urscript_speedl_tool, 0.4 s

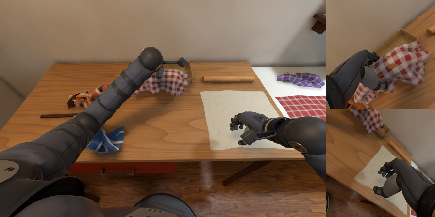R 261 446 232, 0 100 0, -11 0 99, 41, tips 15 19 124, 21 74 125, 4 75 125, -12 75 121, -28 77 109. L -19 431 528, 0 99 15, -3 15 -99, 64, tips 16 -8 124, 21 -89 125, 4 -87 125, -13 -87 122, -27 -84 109. Base. Head 15 52. Camera 1409, 0 79 62, 100 0 0

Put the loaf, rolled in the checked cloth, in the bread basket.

speedl(in_tool([0.000, 0.000, 0.000, 0.00, 0.00, 0.00]), a=5) # right
rq_move(147) # right
set_thumb([0.000, 0.000, 0.000]) # right
set_index([0.000, 0.000, 0.000]) # right
set_middle([0.000, 0.000, 0.000]) # right
set_ring([0.000, 0.000, 0.000]) # right
set_little([0.000, 0.000, 0.000]) # right
speedl(in_tool([-0.005, -0.120, 0.007, 0.09, -0.02, -0.03]), a=5) # left
rq_move(124) # left
set_thumb([0.000, 0.000, 0.000]) # left
set_index([0.000, 0.000, 0.000]) # left
set_middle([0.000, 0.000, 0.000]) # left
set_ring([0.000, 0.000, 0.000]) # left
set_little([0.000, 0.000, 0.000]) # left
set_base([0.000, 0.000, 0.000])
set_head([0.00, 0.00])
